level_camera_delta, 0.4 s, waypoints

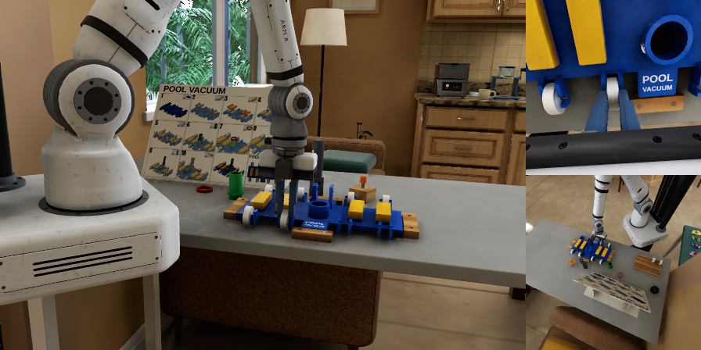R 54 304 917, -1 100 0, 97 1 -26, 13. Base. Camera 1169, 1 24 97, 100 -2 0

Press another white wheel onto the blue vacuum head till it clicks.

R501506499500500500487 B500500500
